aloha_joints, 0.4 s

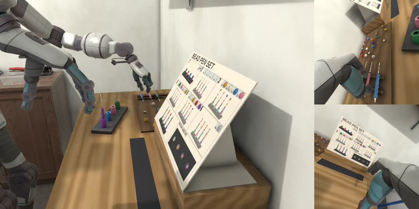R joints 67 85 -75 136 -136 60 -118, 488 -348 289, 0 0 -100, 100 0 0, 119, tips 21 -14 152, 30 130 154, 6 130 155. L joints 18 55 -22 94 60 -46 -31, 631 459 64, 16 19 -97, -77 64 0, 14, tips 21 -34 153, 23 -83 155, 9 -54 93. Torso joints 566. Base. Camera 720 -845 482, -1 93 -37, 100 1 -1
[0.314, 0.961, -0.377, 1.642, 1.050, -0.804, -0.548, 0.12, 0.021, -0.034, 0.153, 0.023, -0.083, 0.155, 0.009, -0.054, 0.093, 1.162, 1.491, -1.305, 2.371, -2.365, 1.052, -2.052, 1.00, 0.021, -0.014, 0.152, 0.030, 0.130, 0.154, 0.006, 0.130, 0.155, 0.566, 0.000, 0.000, 0.000]

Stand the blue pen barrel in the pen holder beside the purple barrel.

[0.208, 0.782, -0.275, 1.801, 0.283, -1.009, 0.080, 0.12, 0.022, -0.034, 0.153, 0.022, -0.082, 0.155, 0.009, -0.054, 0.093, 1.163, 1.490, -1.305, 2.369, -2.365, 1.053, -2.054, 1.00, 0.021, -0.014, 0.152, 0.030, 0.130, 0.154, 0.006, 0.130, 0.155, 0.566, 0.000, 0.000, 0.000]
